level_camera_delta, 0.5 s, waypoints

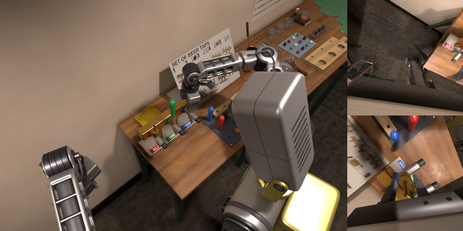R 52 867 649, 0 100 0, 29 0 -96, 42. L -266 699 215, 0 100 0, 59 0 81, 26. Base. Camera 1052, -2 82 57, 100 3 0

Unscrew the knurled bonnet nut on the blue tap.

R500500500500529500500 L500500500 B500500500
